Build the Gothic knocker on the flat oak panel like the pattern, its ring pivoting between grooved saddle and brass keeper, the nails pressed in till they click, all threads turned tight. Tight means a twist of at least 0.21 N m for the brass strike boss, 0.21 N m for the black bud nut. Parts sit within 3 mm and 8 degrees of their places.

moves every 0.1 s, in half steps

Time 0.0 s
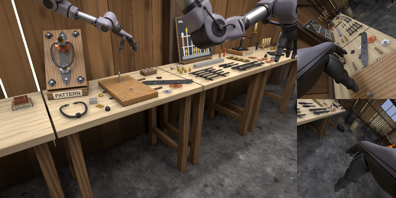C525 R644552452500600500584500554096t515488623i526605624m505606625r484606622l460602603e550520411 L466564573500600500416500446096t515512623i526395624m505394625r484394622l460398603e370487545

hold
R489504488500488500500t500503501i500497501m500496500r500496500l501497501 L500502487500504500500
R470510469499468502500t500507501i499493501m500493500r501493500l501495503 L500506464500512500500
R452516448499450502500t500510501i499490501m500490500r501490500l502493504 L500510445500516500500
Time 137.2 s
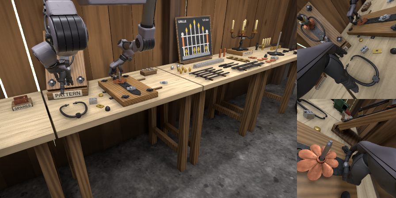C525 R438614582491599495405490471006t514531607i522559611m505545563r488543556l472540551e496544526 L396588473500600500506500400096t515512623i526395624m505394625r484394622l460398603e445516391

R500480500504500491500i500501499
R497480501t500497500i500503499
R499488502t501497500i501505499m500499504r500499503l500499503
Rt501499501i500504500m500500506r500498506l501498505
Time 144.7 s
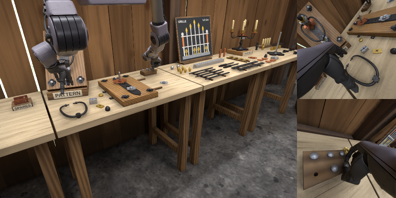C525 R510619639500600506521494598006t516530608i522558609m505543573r489540566l473537559e517539539 L396588473500600500506500400096t515512623i526395624m505394625r484394622l460398603e445516391

R500486500t502513494i499488492m500500497
R500476500t502514494i499486493m500500497r500500497l500500498
R500470500m500500497r500500497l500500498
R500464500m500500497l500500498
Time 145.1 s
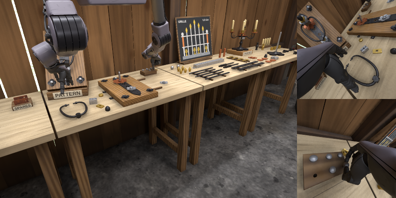C525 R510615639500600506521494598005t514531608i522558609m505543570r489540562l473538556e520540537 L396588473500600500506500400096t515512623i526395624m505394625r484394622l460398603e445516391

R500460500m500500497r500500497l500500498
R500474500
Rt504514494m500500497r500501497l500501498
hold
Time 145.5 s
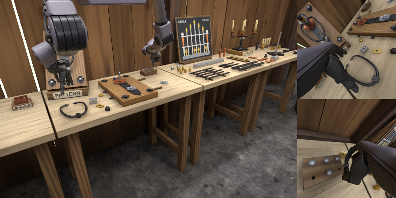C525 R510609639500600506521494598004t514531608i522558610m505543566r489540559l473538554e523540536 L396588473500600500506500400096t515512623i526395624m505394625r484394622l460398603e445516391

R500500500
R500500496500498500500m500501498r500501499l500501499
R498496477500488500500
R497492452500474500500
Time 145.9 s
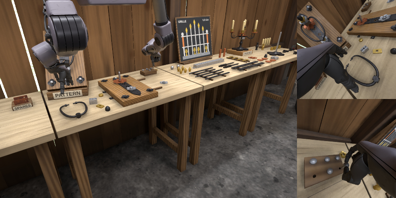C525 R510609637500600506518494598005t514531608i522558610m505544564r488542557l473539552e524540533 L396588473500600500506500400096t515512623i526395624m505394625r484394622l460398603e445516391

R495492424500460500500m500501499r500501499l500501499
R494492405500450500500
R491494397500446500500
R493494398501446503500
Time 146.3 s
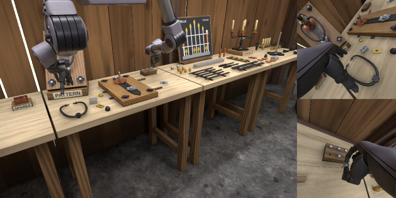C525 R508607618499600506484494599005t514531608i522558610m505545563r488543556l472540551e539539517 L396588473500600500506500400096t515512623i526395624m505394625r484394622l460398603e445516391

R493492398501446503500
R493494398499446502500
R491494397499444502500
R492494400499446502500
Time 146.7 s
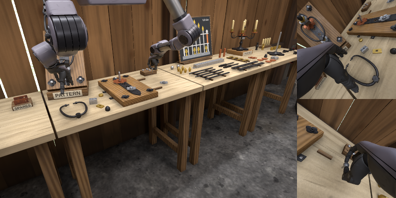C525 R507606599496600506451493587005t514531608i522558610m505545563r488543556l472540551e554532505 L396588473500600500506500400096t515512623i526395624m505394625r484394622l460398603e445516391

R493496398499446502500
R491496397499446502500
R492496400499444502500
R491496397497444501500
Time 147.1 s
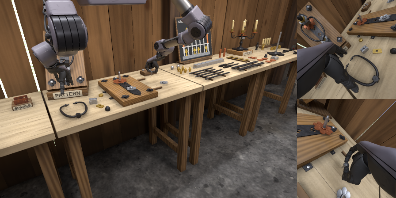C525 R504605574494600504418493557005t514531608i522558610m505545563r488543556l472540551e566522498 L396588473500600500506500400096t515512623i526395624m505394625r484394622l460398603e445516391

R492496400497446501500t505515493i499486491
R492498400499446502500
R493498398498446504500
R493500398496446503500
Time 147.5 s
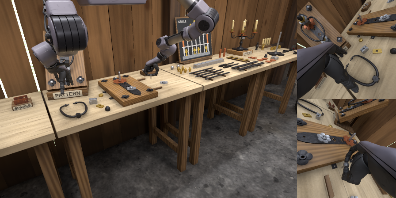C525 R503604553492600501403492521006t515531608i522558610m505545563r488543556l472540551e571515494 L396588473500600500506500400096t515512623i526395624m505394625r484394622l460398603e445516391

R491500397497444501500
R490502399497444501500
R492506409497450501500
R493512420497458501500
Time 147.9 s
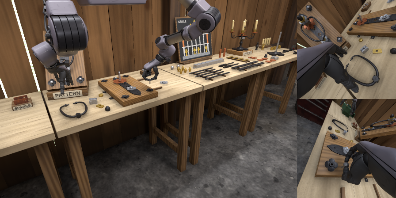C525 R501604532492600498402492482006t515531608i522558610m505545563r488543556l472540551e570515486 L396588473500600500506500400096t515512623i526395624m505394625r484394622l460398603e445516391

R496520453498474499500
R500524482
R501516498
R500506500
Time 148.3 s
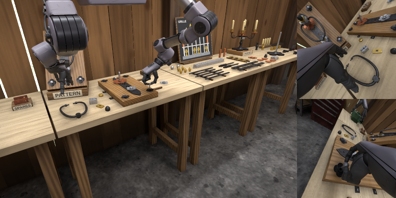C525 R500608525493600496405492471006t515531608i522558610m505545563r488543556l472540551e565519481 L396588473500600500506500400096t515512623i526395624m505394625r484394622l460398603e445516391

hold
hold
R500500500500498500500t504517492i499484490
R499502502504498500500t505520490i499482488
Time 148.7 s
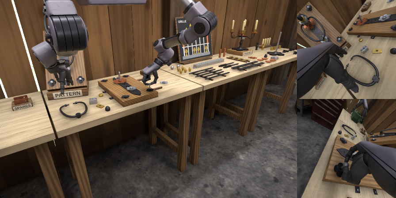C525 R500608525493600496405492470005t515531608i522558610m505545563r488543556l472540551e564519481 L396588473500600500506500400096t515512623i526395624m505394625r484394622l460398603e445516391

R496504503507500499500t505520489
R497506501505500498500t505522489i499480487
R500508500
R500510500
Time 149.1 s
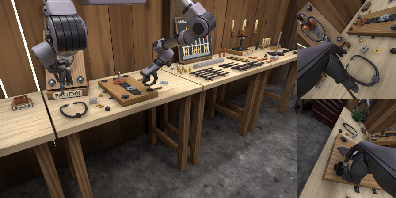C525 R500609526494600499405494470005t515532608i522558610m505545563r488543556l472540551e563520480 L396588473500600500506500400096t515512623i526395624m505394625r484394622l460398603e445516391

R500512500
R500512500
R500510500
R501510498
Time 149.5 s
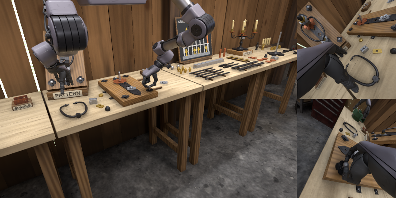C525 R500612526494600499405494470005t515532608i522558610m505545563r488543556l472540551e561521479 L396588473500600500506500400096t515512623i526395624m505394625r484394622l460398603e445516391

R501510498
R501512498
R500512500
R500508500
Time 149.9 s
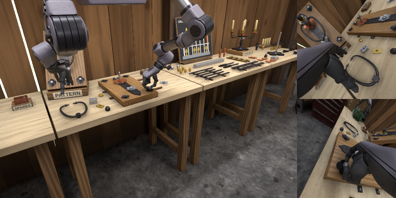C525 R500614525494600499405494470005t514532608i522558610m505545563r488543556l472540551e560522479 L396588473500600500506500400096t515512623i526395624m505394625r484394622l460398603e445516391

hold
R500504500
hold
R500500500
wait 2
